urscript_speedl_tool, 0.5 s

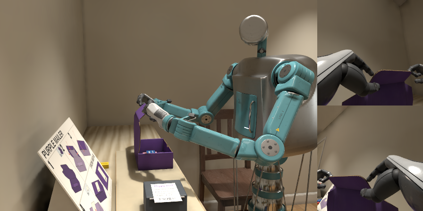R -78 203 1335, -10 32 -94, -66 -73 -18, 13, tips 14 26 124, 15 65 126, 7 44 68. L -43 203 1117, -38 31 87, 68 73 4, 13, tips 14 -27 124, 15 -65 126, 7 -44 67. Base. Camera 456, 0 15 99, 100 0 0

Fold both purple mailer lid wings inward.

speedl(in_tool([-0.078, -0.002, -0.099, 0.22, -0.06, 0.56]), a=5) # right
rq_move(208) # right
set_thumb([0.002, 0.007, -0.001]) # right
set_index([0.002, -0.013, 0.004]) # right
set_middle([0.000, 0.000, 0.009]) # right
speedl(in_tool([-0.078, 0.001, -0.098, -0.23, -0.05, -0.54]), a=5) # left
rq_move(212) # left
set_thumb([0.002, -0.004, 0.000]) # left
set_index([0.000, 0.000, 0.000]) # left
set_middle([0.000, 0.000, 0.009]) # left
set_base([0.000, 0.000, 0.000])
